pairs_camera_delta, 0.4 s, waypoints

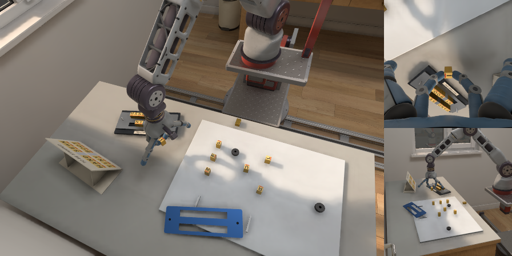R -96 48 801, 9 57 82, -71 61 -34, 126, tips 18 -98 131, 18 104 128, -18 15 149, -18 -14 149. Camera 758, -8 -57 -82

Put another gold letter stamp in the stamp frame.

position x=-51 y=-22 z=+20 rotation rx=+3.5 ry=+22.4 rz=+33.3 index index_x=+0 index_y=+0 index_z=+1 middle middle_x=+0 middle_y=-12 middle_z=-4 ring ring_x=+0 ring_y=+12 ring_z=-4
